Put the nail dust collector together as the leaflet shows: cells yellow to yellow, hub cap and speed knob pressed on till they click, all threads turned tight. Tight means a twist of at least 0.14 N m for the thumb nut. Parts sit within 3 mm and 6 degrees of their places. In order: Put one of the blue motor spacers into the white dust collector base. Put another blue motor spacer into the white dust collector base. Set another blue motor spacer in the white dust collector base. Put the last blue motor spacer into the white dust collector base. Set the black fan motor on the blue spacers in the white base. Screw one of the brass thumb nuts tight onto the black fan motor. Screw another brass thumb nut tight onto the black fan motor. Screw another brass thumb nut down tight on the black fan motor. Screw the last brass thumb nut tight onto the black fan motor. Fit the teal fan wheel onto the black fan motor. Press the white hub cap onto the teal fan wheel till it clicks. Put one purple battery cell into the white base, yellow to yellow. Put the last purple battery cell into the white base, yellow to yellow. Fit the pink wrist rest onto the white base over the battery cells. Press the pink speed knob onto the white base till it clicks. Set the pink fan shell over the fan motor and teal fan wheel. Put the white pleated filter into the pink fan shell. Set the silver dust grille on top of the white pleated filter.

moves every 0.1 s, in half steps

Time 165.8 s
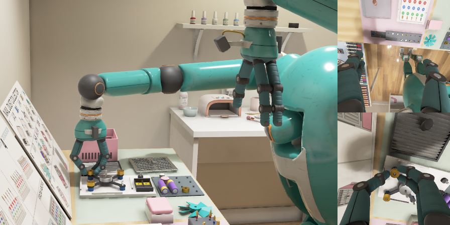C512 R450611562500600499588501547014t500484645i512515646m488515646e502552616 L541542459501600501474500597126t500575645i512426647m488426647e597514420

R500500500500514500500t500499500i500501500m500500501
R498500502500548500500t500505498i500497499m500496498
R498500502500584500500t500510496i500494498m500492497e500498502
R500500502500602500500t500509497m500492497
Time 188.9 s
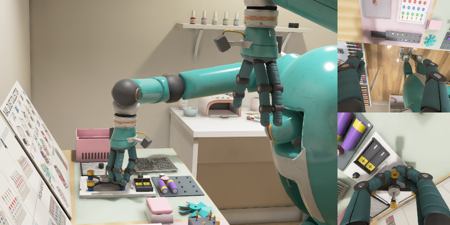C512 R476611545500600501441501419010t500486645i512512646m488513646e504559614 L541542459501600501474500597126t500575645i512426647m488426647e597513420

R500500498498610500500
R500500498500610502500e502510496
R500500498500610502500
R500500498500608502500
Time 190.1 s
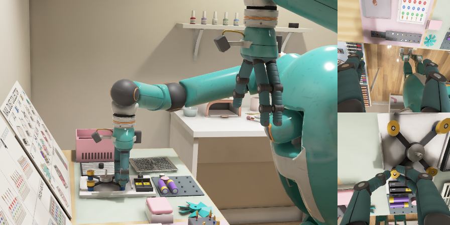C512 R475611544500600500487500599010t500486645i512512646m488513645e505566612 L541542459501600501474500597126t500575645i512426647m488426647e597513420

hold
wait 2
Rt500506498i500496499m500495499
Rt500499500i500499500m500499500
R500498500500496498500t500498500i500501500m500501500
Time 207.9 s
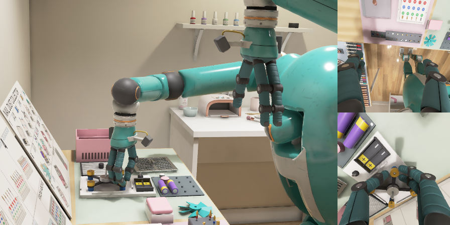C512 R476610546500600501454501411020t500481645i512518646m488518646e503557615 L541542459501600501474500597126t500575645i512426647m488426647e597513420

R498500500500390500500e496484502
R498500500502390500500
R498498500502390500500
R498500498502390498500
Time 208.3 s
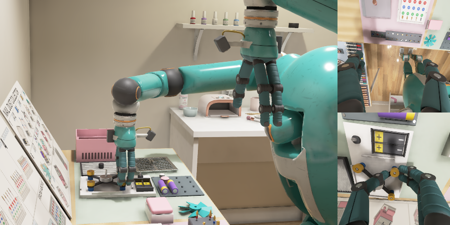C512 R475610546499600500543501410021t500480645i512518646m488518646e503554616 L541542459501600501474500597126t500575645i512426647m488426647e597513420

R498500498500390498500
R498500498500390498500
R498500498502390500500
R498500498502390500500e498486500
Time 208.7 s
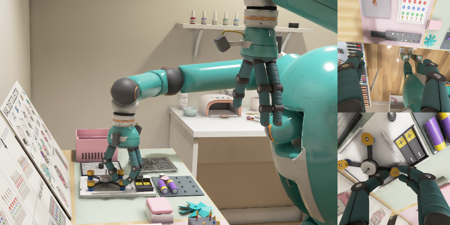C512 R475610545499600500592501461021t500480645i512518646m488518646e503553615 L541542459501600501474500597126t500575645i512426647m488426647e597513420

R500500498500388500500
R500498498500388500500
R500500498500390498500
R500500498502396498500
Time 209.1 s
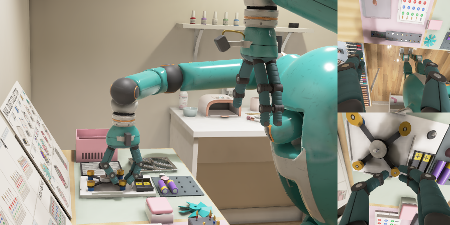C512 R475610545500600499591501541021t500480645i512518646m488518646e502551615 L541542459501600501474500597126t500575645i512426647m488426647e597514420

R502502498500420500500
R502504500500448500500
R500506502500470500500
R500502500500482500500
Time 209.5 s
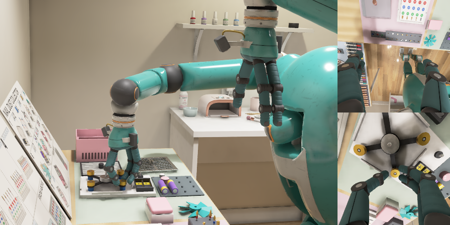C512 R475611545500600499564501577021t500480645i512518646m488518646e502551615 L541542459501600501474500597126t500575645i512426647m488426647e597514420

hold
R500500500500498500500
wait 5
R500502500
hold
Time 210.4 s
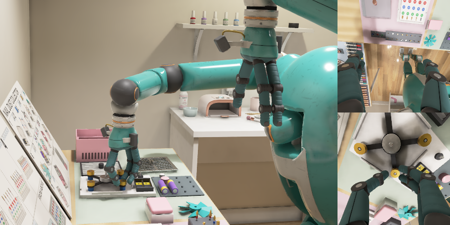C512 R475611545500600499562501578021t500480645i512518646m488518646e502552615 L541542459501600501474500597126t500575645i512426647m488426647e597514420

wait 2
Rt500504500i500495500m500496500
R500500502500502500500
R500500502500504500500t500504500i500495500m500496500
R500500500500512500500t500504500i500495500m500495500
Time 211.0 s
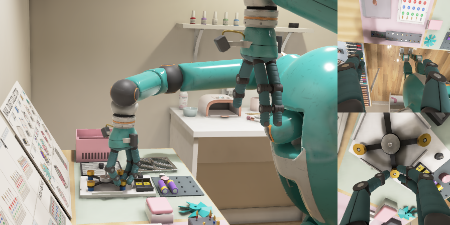C512 R475611545500600499563501577014t500484645i512515647m488515646e502552615 L541542459501600501474500597126t500575645i512426647m488426647e597514420

R498500500500546500500t500499500i500499500m500500501e500494500
R498500502500584500500t500509496i500493497m500493497
R498500502500600502500t500518492i500486494m500486494
R500500500500602502500t500523488i500483492m500480491
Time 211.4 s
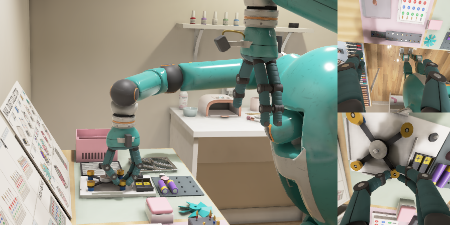C512 R475611545500600500593500536011t500486645i512512646m488514647e502552615 L541542459501600501474500597126t500575645i512426647m488426647e597514420

R500498500498604500500t500523488m500481491
R500498500498604500500i500483492m500479490
R500498502500602502500m500480491e500502500
R500498502500602502500
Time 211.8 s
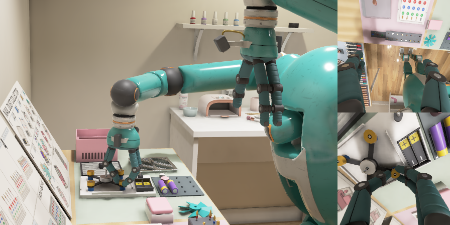C512 R475611546499600500592500461009t500487644i512511646m488513646e503553616 L541542459501600500474500597126t500575645i512426647m488426647e597514420

R500498500498604502500
R500498500498604500500
R500498500500604500500e502502498
R502498500500604500500
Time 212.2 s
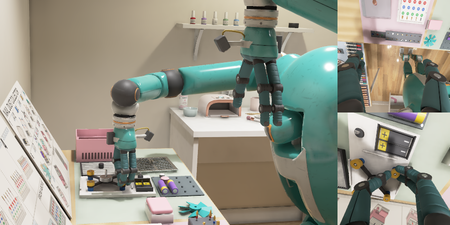C512 R475611546500600500539500408009t500487644i512511646m488513646e503555615 L541542459501600501474500597126t500575645i512426647m488426647e597513420

R502498500500604502500
R502498502500602502500
R502498502500602502500
R502498500500604500500
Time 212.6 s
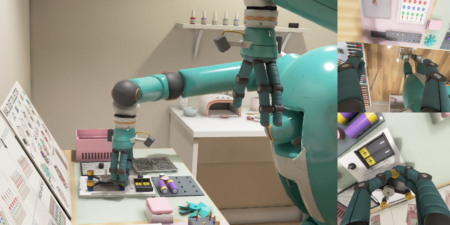C512 R475611546500600501474501403009t500487644i512511646m488513646e503557615 L541542459501600501474500597126t500575645i512426647m488426647e597513420

R500498500498604500500e500504498
R500498500498600500500
R500498500500580502500
R500498500500558500500
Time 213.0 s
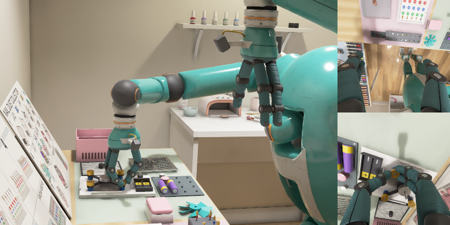C512 R476611545500600500413500451009t500487644i512511646m488513646e504559615 L541542459501600501474500597126t500575645i512426647m488426647e597513420

R500498500500548500500
R500498500500546500500
R500498500500546500500
R500498502500546500500
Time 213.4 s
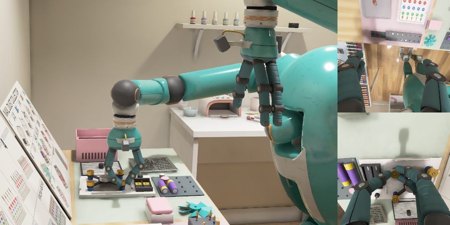C512 R476611545501600500402501480009t500487644i512511646m488514646e504561614 L541542459501600501474500597126t500575645i512426647m488426647e597513420

R500498502500546500500i500485494m500478490
R502498502500546500500
R502498500500546500500t500520490i500493497m500478490
R500498500500546500500e500500500
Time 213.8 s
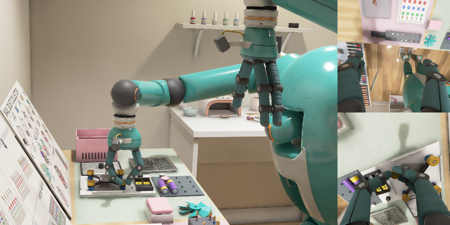C512 R476611545501600500402501519006t500487644i512506644m488515647e504562614 L541542459501600501474500597126t500575645i512426647m488426647e597513420

R500498498500546500500t500521490m500476489
R500498500500544502500t500520490
R500498500500534502500i500495498
R500500500500522500500t500518491i500497499m500477489
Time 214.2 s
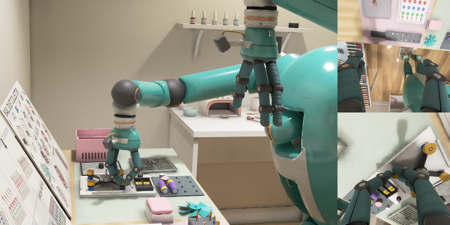C512 R476611545500600501412500547005t500488644i512505644m488516647e504563613 L541542459501600501474500597126t500575645i512426647m488426647e597513420

R500500500500518500500
R500500500500516500500i500499499
R500500500498516500500i500499500
R500500500498516500500t500517492
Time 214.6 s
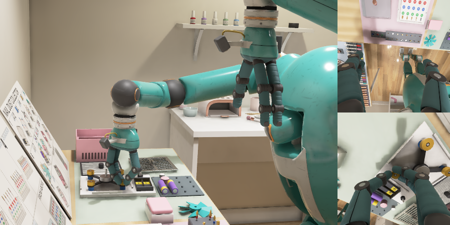C512 R475611545500600500418500558005t500488644i512505644m488516647e505563613 L541542459501600501474500597126t500575645i512426647m488426647e597513420

R500500500500516500500
R500500500500516498500
R502500500500516500500
R502500500500516500500i500500501
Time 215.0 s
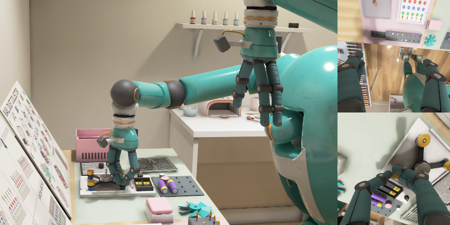C512 R475611545500600500425500567005t500488644i512505644m488516647e505564613 L541542459501600501474500597126t500575645i512426647m488426647e597513420

R502500500500516500500
R502500500500516500500
R502500500500516500500t500516492i500502500
R502500500500516498500
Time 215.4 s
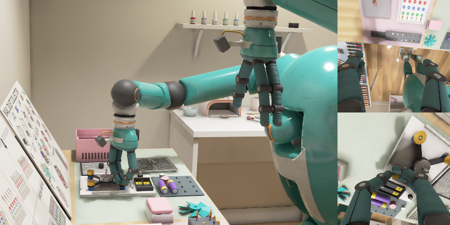C512 R475611545500600500433500574005t500488644i512504644m488517647e505564613 L541542459501600501474500597126t500575645i512426647m488426647e597513420

R502500502500516498500t500515493i500503501
R502500502500516500500i500504502m500474488
R502500502500516500500t500516492m500474487
R502500502500518500500e498496502
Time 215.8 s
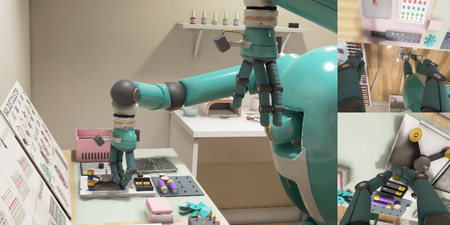C512 R475611545500600500442501582004t500489644i512503643m488517647e505565613 L541542459501600501474500597126t500575645i512426647m488426647e597513420

R502500502500530500500
R502500502500540500500
R502500500500546500500t500515493i500507503m500473487
R502500500500548500500
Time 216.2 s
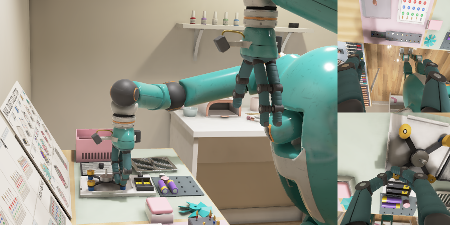C512 R475611545500600500465500594003t500490643i512501643m488518647e505565612 L541542459501600501474500597126t500575645i512426647m488426647e597514420

R504502500500548500500t500513494i500509504m500474488
R504502500500544500500
R500500500500486500500
Ri500511505m500471487
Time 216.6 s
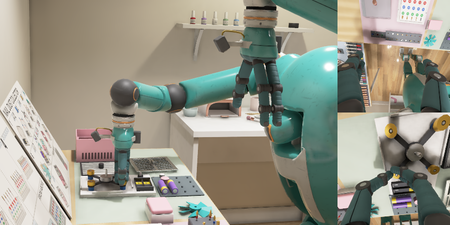C512 R474611545500600499482500598003t500491643i512501643m488519647e505566612 L541542459501600501474500597126t500575645i512426647m488426647e597514420

hold
Ri500509504m500471486
hold
Rt500507497i500506502m500482493
Rt500501499i500501500m500497499
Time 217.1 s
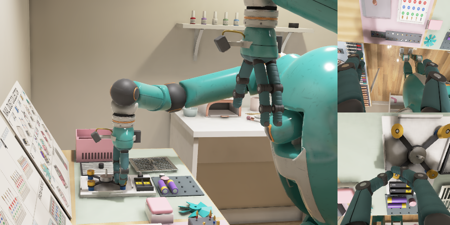C512 R474611545500600499476500597003t500490644i512502643m488519647e505566612 L541542459501600501474500597126t500575645i512426647m488426647e597514420

Rt500499500m500501500
Rt500498500i500503501m500502500
Rt500497500i500505501m500503500
Rt500495500i500510501m500504499
Rt500494501i500517503m500503499
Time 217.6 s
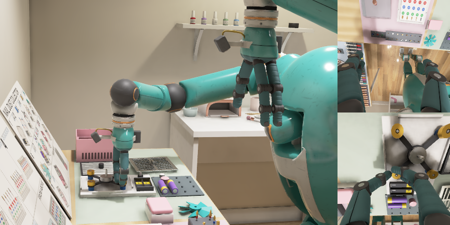C512 R474611544500600499476500597010t500486644i512503642m488523647e505566612 L541542459501600501474500597126t500575645i512426647m488426647e597514420

Rt500495501i500520504m500500499
R502498502t500496501i500518504m500496500
R500492500i500507502m500495500
R500486498t500498501i500499501
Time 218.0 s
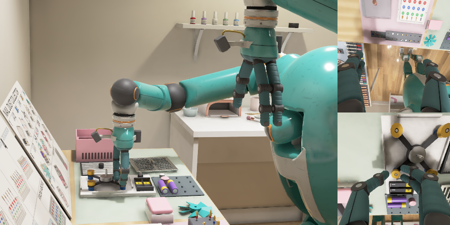C512 R475610545500600500476500597024t500481645i512524647m488521647e505566612 L541542459501600501474500597126t500575645i512426647m488426647e597514420

R500476498i500496500
R500472500
R500478500
R500488500i500499500
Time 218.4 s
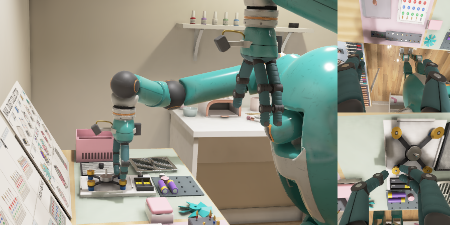C512 R475605545500600499476500597023t500480645i512520647m488519647e505564612 L541542459501600501474500597126t500575645i512426647m488426647e597514420

hold
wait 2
Rt500499500i500501500m500501500
Rt500488504i500512503m500512504
Rt500470505i500531504m500527504
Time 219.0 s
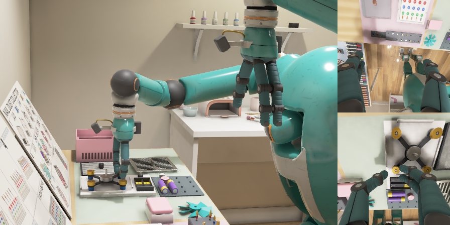C512 R475605545500600500476500597028t500477646i512522648m488522648e505563612 L541542459501600501474500597126t500575645i512426647m488426647e597514420

Rt500456502i500541502m500544502
Rt500460497i500539497m500543497
Ri500527495m500530495
Rt500485496i500516496
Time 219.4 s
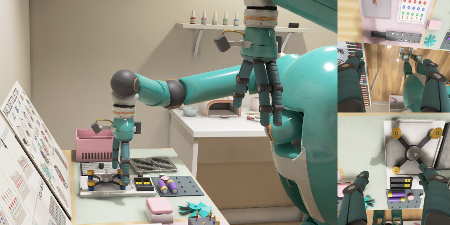C512 R475605545500600500476500597120t500431648i512567649m488569649e505563612 L541542459501600501474500597126t500575645i512426647m488426647e597514420

hold
Ri500503499
R504498498500498500500t500507500i500493500m500494500
R514498493500492500500t500513500i500488500m500488500e498490502
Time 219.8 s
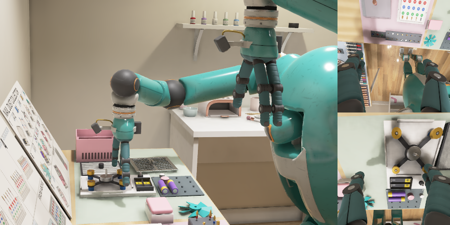C512 R475605544500600500476500597126t500426646i512572647m488572647e505563612 L541542459501600501474500597126t500575645i512426647m488426647e597514420

R531496486500482500500i500488500m500489500e496482504
R552492476500468500500t500509499i500489499m500490499e494482498
R574492464500456500500t500507499i500489499m500489499e493476492
R593498453500444498500t500506500i500489500m500489500e495480480
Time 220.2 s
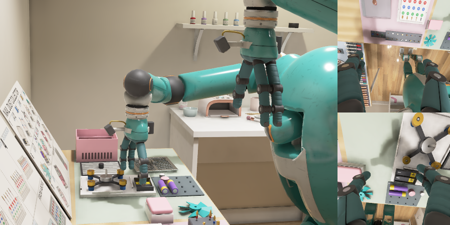C512 R486604539499600500455500589100t500440646i512556646m488557647e503559611 L541543459501600501474500597126t500575645i512426647m488426647e597514420

R606498446500434498500t500506500i500487499m500488500e496474468
R614506445500432498500t500507500i500487495m500487496e497484458
R608508448500434500500t500508499i500487490m500488492e502496450
R599516452502440498500t500509500i500487486m500487486e506510445
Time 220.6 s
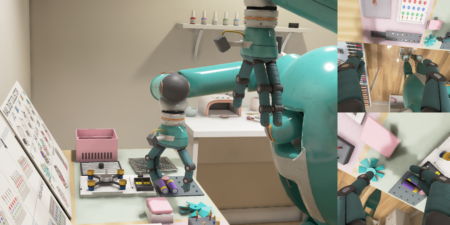C512 R509604528500600500418500557075t500448646i512539642m488541643e503556603 L541542459501600501474500597126t500575645i512426647m488426647e597514420

R581516460500450498500t500509497i500489489m500488488
R560522471500464498500t500509494i500490494m500489492
R539520481500476500500t500509490i500497498m500492497
R518520493t500513487i500495500m500497499
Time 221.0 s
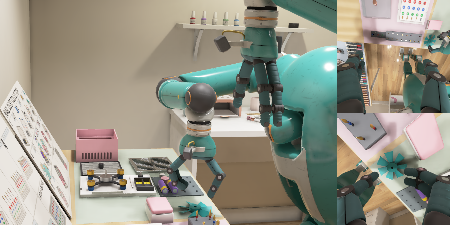C512 R522608522500600500405500532053t500458641i512528631m488528631e505559594 L541542459501600501474500597126t500575645i512426647m488426647e597514420

R506520498t500511490i500497500m500497500
R500522500500500498500t500509494
R500520500t500506498m500498500
R498516500t500496503i500497499m500497499
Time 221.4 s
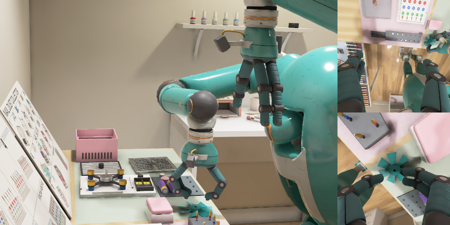C512 R524613521501600500404501530035t500472629i512525631m488524631e505561594 L541542459501600501474500597126t500575645i512426647m488426647e597514420

R500514500t500503500i500499500m500499500
R500510500
Ri500501500m500501500
hold
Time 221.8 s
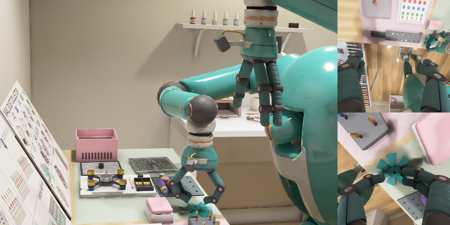C512 R524615521501600500404501530032t500475629i512524631m488524631e506563594 L541542459501600501474500597126t500575645i512426647m488426647e597514420

R500500500
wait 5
R496504502
R494506502500502500500
R496508502
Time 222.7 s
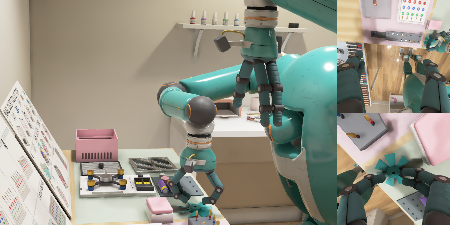C512 R523616522501600500405501530032t500475629i512524631m488524631e506563595 L541542459501600501474500597126t500575645i512426647m488426647e597514420

R498506500
R500510500
R500514500
R500512500
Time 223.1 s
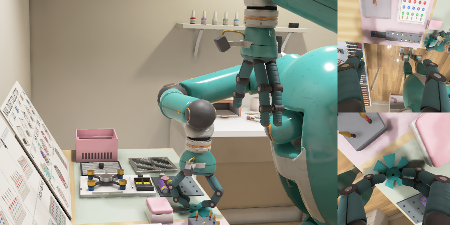C512 R523618522501600500405501530032t500475629i512524631m488524631e506564595 L541542459501600501474500597126t500575645i512426647m488426647e597514420

R500508500
hold
R500502500
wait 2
Rt500507500i500492500m500492500
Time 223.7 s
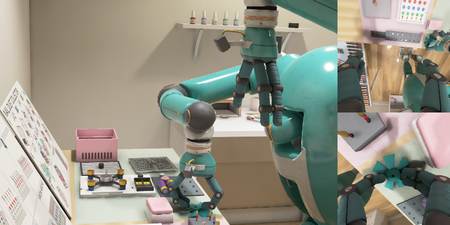C512 R523619522501600500405501530032t500475629i512524631m488524631e506565595 L541542459501600501474500597126t500575645i512426647m488426647e597514420

Rt500500499i500499500m500499500
Rt500502499i500498499m500498499
Rt500504500i500495500m500495500
Rt500509501i500495500m500495500
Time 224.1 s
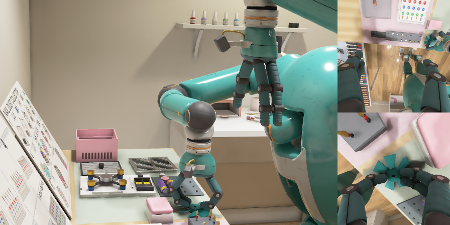C512 R523619522501600500405501530022t500480629i512519631m488519630e506565595 L541542459501600501474500597126t500575645i512426647m488426647e597514420

Rt500503500i500495500
Rt500499499i500499499m500499499
Rt500501497i500496498m500497498
Rt500505497i500495498m500496498
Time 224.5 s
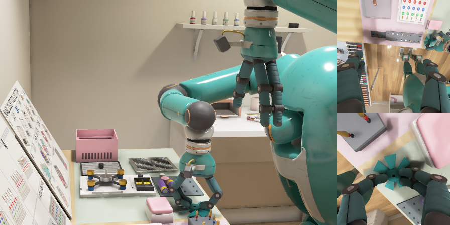C512 R523619522501600500405501530021t500479629i512518631m488518630e506565595 L541542459501600501474500597126t500575645i512426647m488426647e597514420

Rt500506497i500495498m500496498
R500494500t500507497m500495498
R500486500i500494497
R494468502
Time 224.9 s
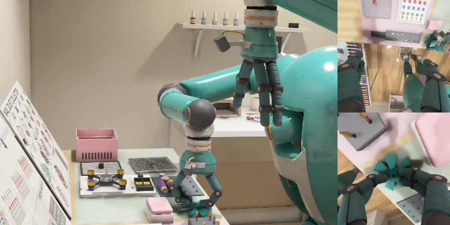C512 R523617522501600500405501530021t500480630i512518631m488518630e506564595 L541542459501600501474500597126t500575645i512426647m488426647e597514420

R485448509
R463440519
R440444531500502500500
R417460546
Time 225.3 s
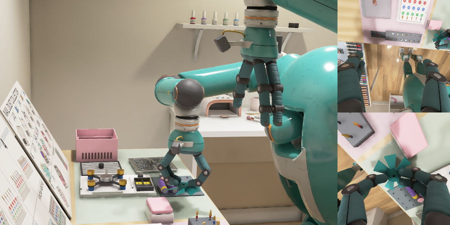C512 R513605527500600500405500531021t500480630i512518631m488517630e504558599 L541542459501600501474500597126t500575645i512426647m488426647e597514420

R398478556e491472563
R386492563e495476563
R383496565
R383498565500502500500
